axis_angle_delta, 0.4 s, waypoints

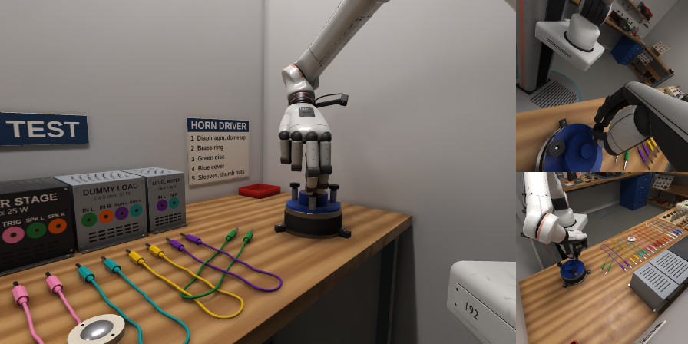R 323 -379 916, 0 0 -100, -1 100 0, 17, tips 21 47 176, 33 85 177, 9 86 177, -14 58 82, -30 58 74. Base. Camera 422 260 1038, 4 -99 -14, -100 -4 0

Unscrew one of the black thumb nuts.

position: 0.0 0.1 0.0; rotation: 0.00 0.00 1.00 46.5; gripper: 0.2; thumb: 0.1 1.2 -0.3; index: 0.0 -0.3 -0.1; middle: 0.0 -0.5 -0.2; ring: 0.0 0.3 -0.3; little: 0.0 0.0 -0.1
base: 0.0 0.0 0.0
